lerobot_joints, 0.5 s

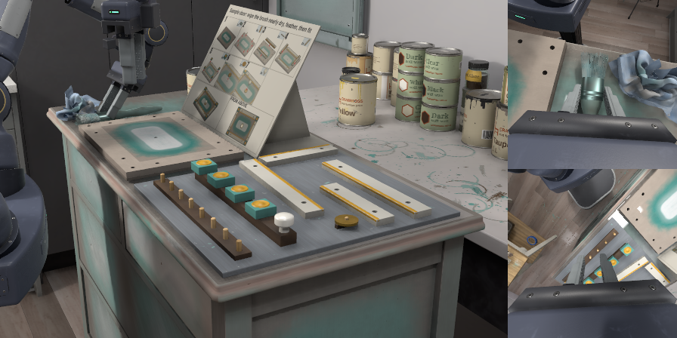R joints -12 2 13 92 -19 95 55, 352 -185 237, 0 0 -100, 50 86 0, 26. L joints 32 28 12 89 -23 95 9, 337 379 27, -56 -17 -81, -31 95 1, 40. Torso joints 572. Base. Camera 242 -1308 480, 25 90 -35, 96 -27 -1
{"right_j1.pos": -12.0, "right_j2.pos": 1.9, "right_j3.pos": 13.2, "right_j4.pos": 91.6, "right_j5.pos": -18.6, "right_j6.pos": 95.4, "right_j7.pos": 55.2, "right_grip.pos": 24, "left_j1.pos": 31.9, "left_j2.pos": 27.9, "left_j3.pos": 12.3, "left_j4.pos": 88.6, "left_j5.pos": -22.9, "left_j6.pos": 94.9, "left_j7.pos": 9.0, "left_grip.pos": 36, "t1.pos": 572.2, "forward.pos": 0.0, "left.pos": 0.0, "turn_left.pos": 0.0}

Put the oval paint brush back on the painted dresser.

{"right_j1.pos": -12.1, "right_j2.pos": 1.8, "right_j3.pos": 13.2, "right_j4.pos": 91.4, "right_j5.pos": -18.6, "right_j6.pos": 95.6, "right_j7.pos": 55.2, "right_grip.pos": 24, "left_j1.pos": 32.3, "left_j2.pos": 27.9, "left_j3.pos": 12.2, "left_j4.pos": 89.6, "left_j5.pos": -23.0, "left_j6.pos": 93.1, "left_j7.pos": 8.9, "left_grip.pos": 56, "t1.pos": 571.6, "forward.pos": 0.1, "left.pos": 0.0, "turn_left.pos": 0.0}
